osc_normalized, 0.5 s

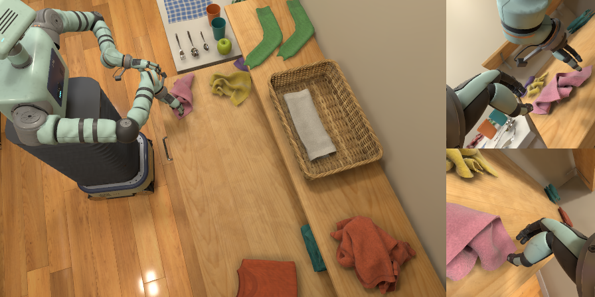R 516 -38 842, 1 -2 -100, 75 -67 2, 33, tips 13 17 104, 17 62 105, 3 62 105. L 438 126 911, 58 -11 -81, -80 14 -59, 26, tips 12 -20 104, 17 -59 105, 3 -58 106. Base. Camera 693 -784 2130, 1 38 -93, 99 -11 -4

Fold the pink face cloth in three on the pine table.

[0.006, 0.002, -0.041, 0.000, 0.000, 0.000, 0.17, 0.000, 0.000, 0.000, 0.000, 0.000, 0.000, 0.000, 0.000, 0.000, 0.004, -0.001, 0.001, 0.000, 0.000, 0.000, 0.35, 0.000, 0.000, 0.000, 0.000, 0.000, 0.000, 0.000, 0.000, 0.000, 0.000, 0.000, 0.000]
